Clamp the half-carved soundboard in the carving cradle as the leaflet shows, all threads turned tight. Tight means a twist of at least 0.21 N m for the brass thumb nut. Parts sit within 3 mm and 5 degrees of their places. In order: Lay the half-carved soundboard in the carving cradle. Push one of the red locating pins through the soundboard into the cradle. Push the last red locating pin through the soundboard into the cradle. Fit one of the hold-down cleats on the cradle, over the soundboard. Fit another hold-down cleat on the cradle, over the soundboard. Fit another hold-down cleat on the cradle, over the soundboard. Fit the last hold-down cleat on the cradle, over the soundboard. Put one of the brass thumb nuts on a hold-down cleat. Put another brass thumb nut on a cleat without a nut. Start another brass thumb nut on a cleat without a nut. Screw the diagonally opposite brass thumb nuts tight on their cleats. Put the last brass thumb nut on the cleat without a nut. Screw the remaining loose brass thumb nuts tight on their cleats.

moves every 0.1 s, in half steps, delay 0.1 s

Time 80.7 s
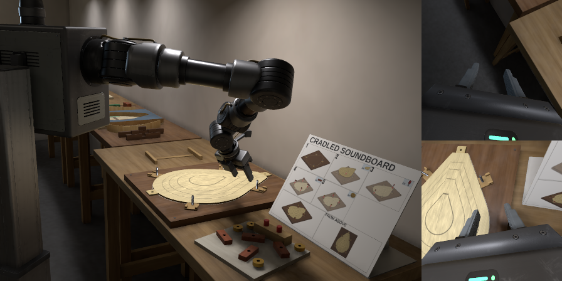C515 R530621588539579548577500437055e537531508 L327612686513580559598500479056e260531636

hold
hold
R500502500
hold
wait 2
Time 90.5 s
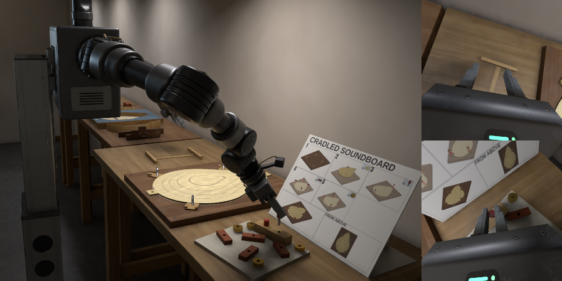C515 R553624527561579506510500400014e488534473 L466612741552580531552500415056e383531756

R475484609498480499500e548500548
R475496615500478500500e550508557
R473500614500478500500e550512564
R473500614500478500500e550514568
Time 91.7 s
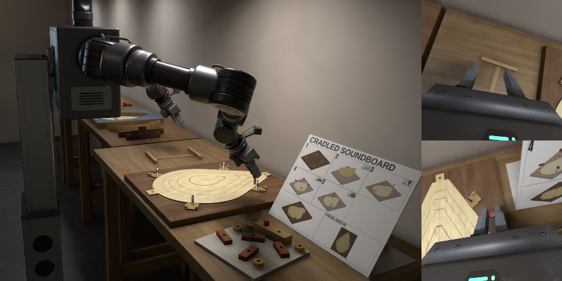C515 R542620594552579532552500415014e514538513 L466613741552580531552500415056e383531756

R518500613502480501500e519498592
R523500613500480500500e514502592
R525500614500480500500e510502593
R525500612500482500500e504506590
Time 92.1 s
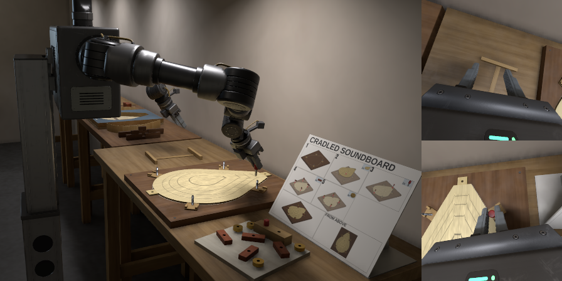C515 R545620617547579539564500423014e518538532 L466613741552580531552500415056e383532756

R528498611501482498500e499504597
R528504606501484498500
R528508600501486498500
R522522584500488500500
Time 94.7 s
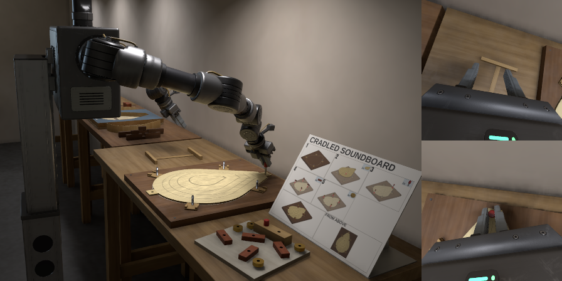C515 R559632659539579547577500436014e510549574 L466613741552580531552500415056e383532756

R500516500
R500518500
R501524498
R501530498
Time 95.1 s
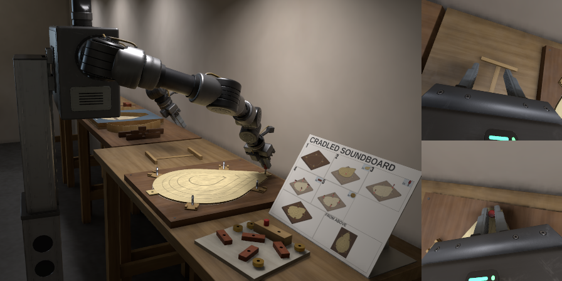C515 R559634659540578547577499436014e510551575 L465612741552579531552500415056e383531756

R501532498
hold
hold
hold
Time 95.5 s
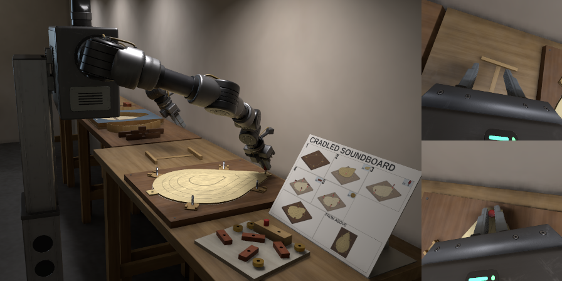C515 R559635659540578548577500436014e509552575 L465612741552579531552500415056e383532756

R499522497497498503512
hold
hold
hold
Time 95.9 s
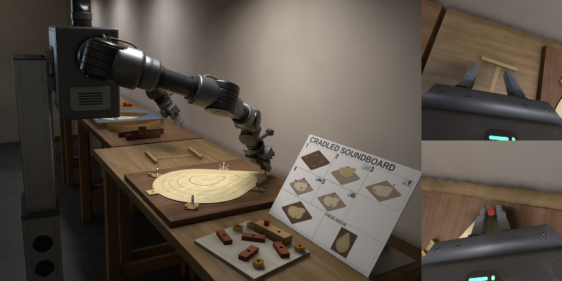C515 R559638659539579547577500437027e509553576 L466613741552580531552500415056e383532756

R498492499
R496476498
R499460497
R502456496
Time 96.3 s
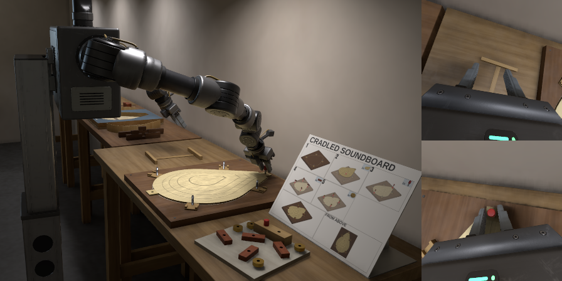C515 R559635659539579547577500437026e510550575 L466612741552580531552500415056e383532756

R501464498
R500478500502500501500
hold
R498498499
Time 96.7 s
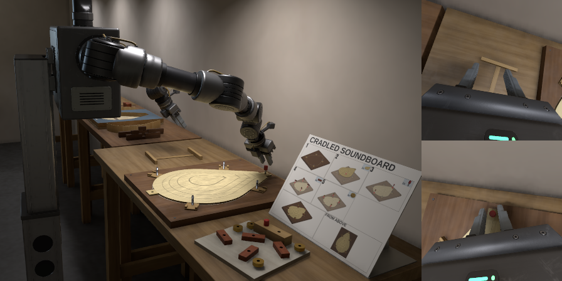C515 R559629658539579547577500437026e512547573 L466613741552580531552500415056e383532756

hold
hold
R500500500500500500474
hold
hold
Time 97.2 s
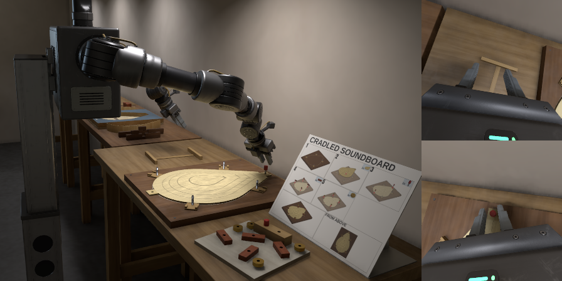C515 R559629658539579548577500437026e512547572 L466613741552580531552500415056e383532756

hold
hold
hold
R500504500
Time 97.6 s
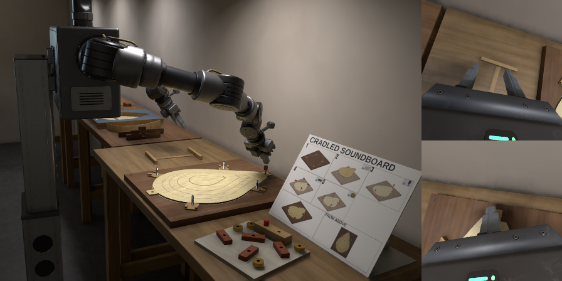C515 R559629658539579548577500437000e512547572 L466613741552580531552500415056e383532756

R500512500
R498518499
R499520497
R499522497
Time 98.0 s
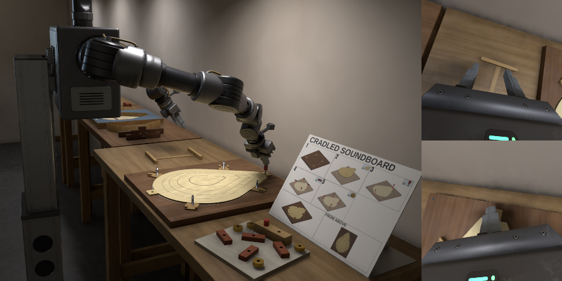C515 R559631659539579548577500437000e511548573 L466613741552580531552500415056e383532756

R500530496
R500538496
R500546496
R501544498
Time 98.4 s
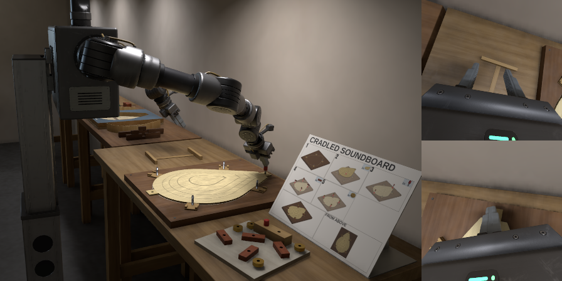C515 R559632658540578549577500437000e510550573 L465612741552579531552500415056e383532756

R502544496
R500538496
hold
R501528498
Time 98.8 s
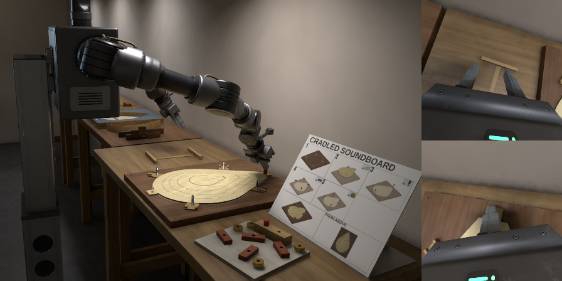C515 R559635658540578549577500437000e509552574 L465612741552579531552500415056e383532756

R503518499
R503510499
R503504499
R503502499
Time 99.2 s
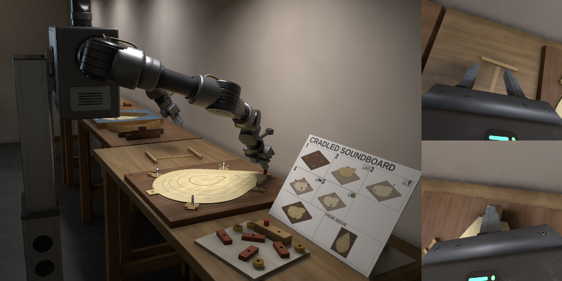C515 R559635658539578548577500437000e510552574 L466613741552580531552500415056e383532756

hold
hold
R500476496500502500532
R498454484500504500500
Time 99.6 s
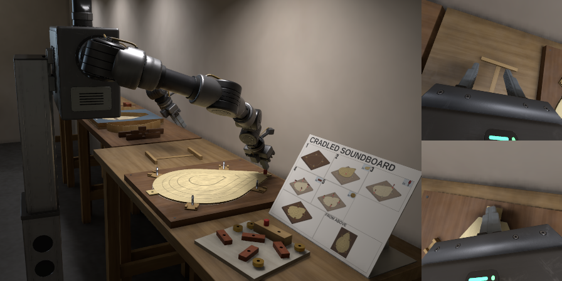C515 R559635658539579548577500437000e510552574 L466612741552580531552500415056e383532756

R497444455500510500500
R489458420499516502500
R487472393500520500500e529470404
R488484383500524500500e521478396
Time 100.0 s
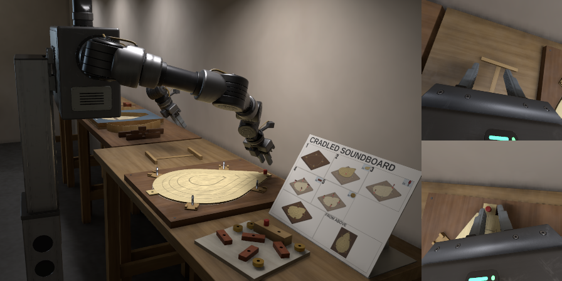C515 R558627650542579545573500432033e515545563 L466613742552580531552500415056e383532756

R485490377500526500500
R485492377499526502500
R485490377498526499500
R485490377498526499500
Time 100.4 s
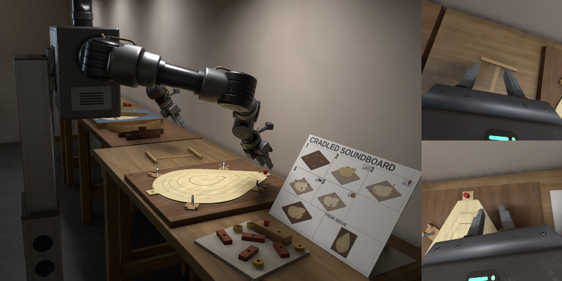C515 R555624626549579537561500420032e518542542 L466613741552580531552500415056e383531756

R487492384500524500500
R488494398499522502500
R490496418499518502500
R494496441500512500500
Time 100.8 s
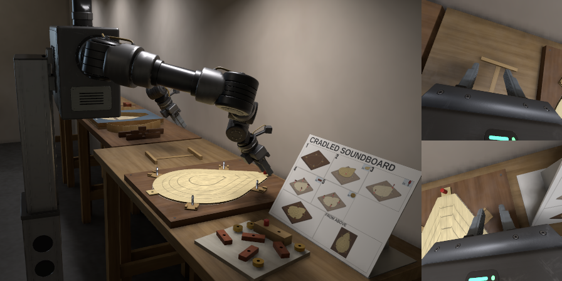C515 R552622604554579529547500412032e516541525 L466612741552580531552500415056e383531756

R496498468
R498500488
hold
hold
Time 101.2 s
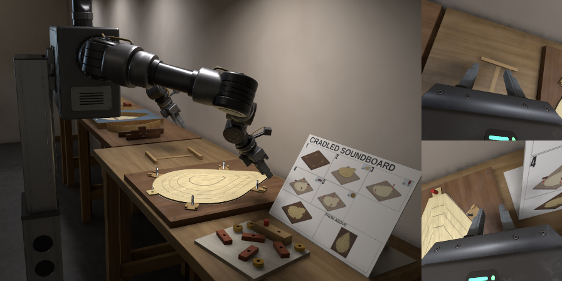C515 R551621596556579526542500409032e515540519 L466613741552580531552500415056e383531756

hold
B498500496
B493500483
B487500466
R497498492500502500500 L499496493 B481501451
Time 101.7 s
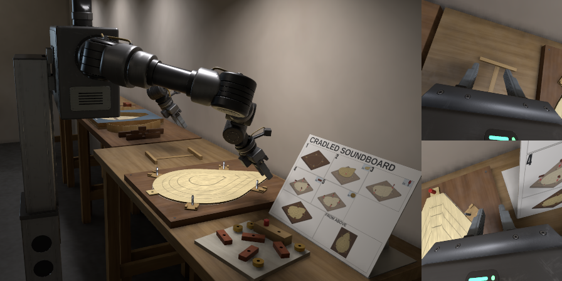C515 R550621593556579524540500408032e512540516 L468613740552580530550500414056e385531755

L499494491 B477501440
R497498492 B475502436
B475502436
L501502503 B476501442
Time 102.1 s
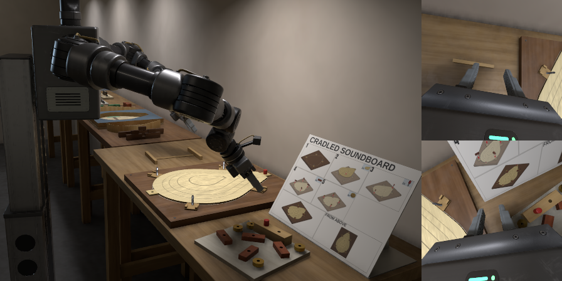C515 R538621560560579514523500403032e488540492 L482612719557580521535500406056e404531749

B481501455
B487500468
R502500505 L500502504 B494500484
R506502507e506494507 L502504505
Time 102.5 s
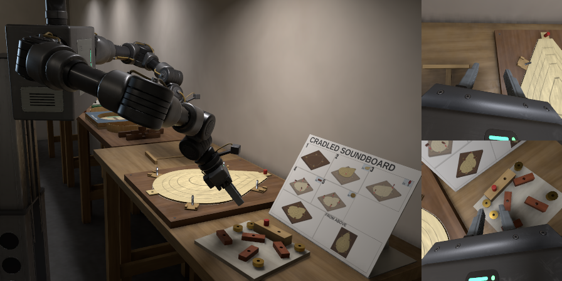C515 R522621534561579505509500400032e464540474 L491612700559579513521500402056e418531742

L502504505
hold
hold
hold
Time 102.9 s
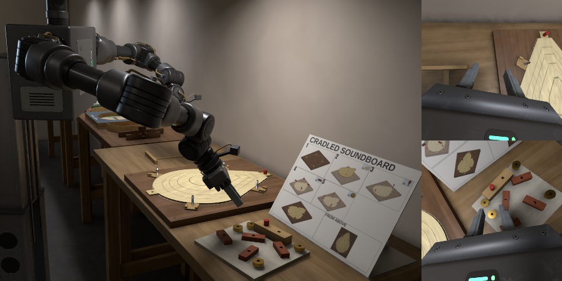C515 R523621535561579505508500400032e463539475 L492613700559580512520500402056e418531742

hold
hold
hold
hold
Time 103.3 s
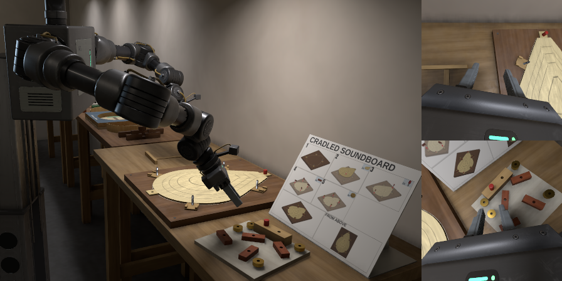C515 R523621534561579505508500400032e463539475 L491612700559580512520500402056e418531742

hold
R520502499
R542508498
R561516499
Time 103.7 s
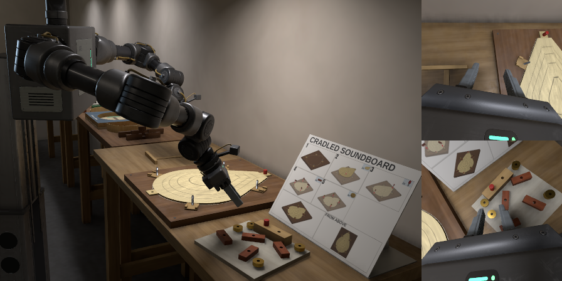C515 R525621534561579505508500400032e464540476 L491612700559580512520500402056e418531742

R566522501
R560528501
R546530499501500498500
R529528499
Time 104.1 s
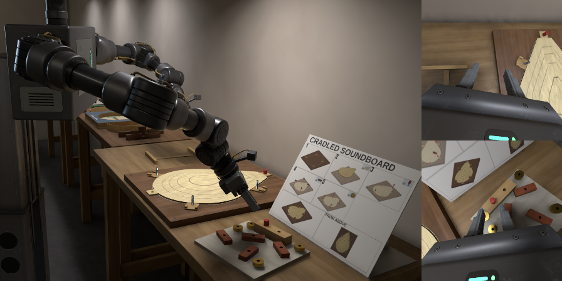C515 R536625534561579505508500400032e466542480 L492613700559580512520500402056e418531742

R516520498
R509510499
hold
hold
